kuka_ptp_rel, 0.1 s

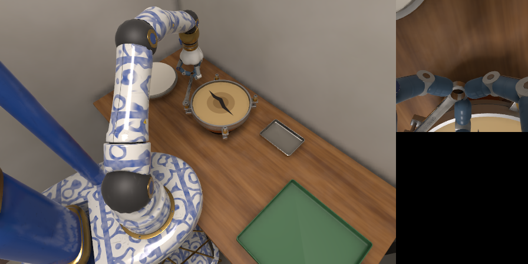R joints -67 55 -18 68 18 58 71, 379 502 906, 0 3 -100, 91 -41 -1, 14, tips 0 -19 132, 12 5 131, -11 8 131. Torso joints 567. Base. Camera 172 -254 1642, 14 54 -83, 93 -35 -7

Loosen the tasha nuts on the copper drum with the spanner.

PTP_REL {A1 0.04, A2 1.56, A3 -0.39, A4 -2.94, A5 -0.17, A6 1.64, A7 1.41}
GRIP(0.1)
